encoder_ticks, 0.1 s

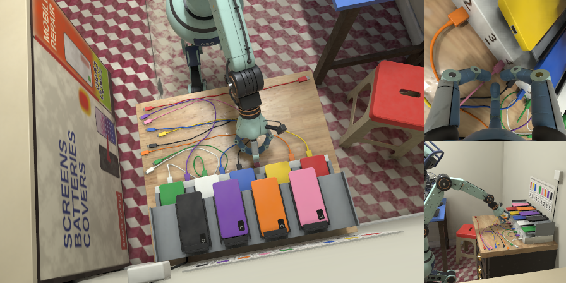R joints -7 11 96 -11 23 80, 632 57 39, 60 2 -80, 33 -92 23, 17, tips 0 -16 133, 15 9 133, -14 8 132. Torso joints 60. Base. Camera 867 -41 1054, -28 -2 -96, 17 98 -7
1972,2174,3143,1928,2308,2961,17,0,-16,133,15,9,133,-14,8,132,60,0,0,2048

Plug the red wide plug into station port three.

1996,2142,3153,2103,2345,2711,16,0,-16,133,14,8,132,-14,8,132,60,0,0,2048
